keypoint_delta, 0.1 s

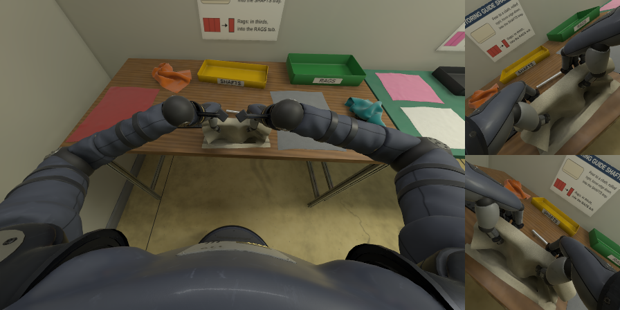R 60 436 391, -19 98 9, -15 -13 98, 5, tips 17 41 122, 21 63 125, 4 58 124, -12 57 122, -28 60 109. L -48 436 397, 21 98 8, -26 13 -96, 10, tips 15 -34 124, 21 -61 125, 4 -57 125, -13 -53 122, -27 -55 109. Base. Head 3 58. Camera 1352, 0 85 53, 100 0 0

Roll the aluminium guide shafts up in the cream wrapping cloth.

R501512516499500503501501493t500508498i500492498m500500500r500500500l500500500 L501511517501499500499501492t500498499i500502499m500499499r500500500l500500500 B500500500
